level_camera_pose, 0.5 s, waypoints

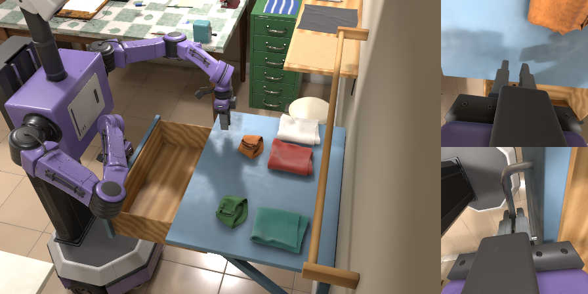R -403 1159 1096, 2 100 -1, 97 -3 -25, 10. L -13 1034 1188, 4 99 -12, -25 -10 -96, 22. Base. Camera 1865, -2 70 72, 100 3 0
R399790524502600499597497475010 L497758547504599488475490404022 B500500500

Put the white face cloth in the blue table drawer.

R399789524502600499597498474025
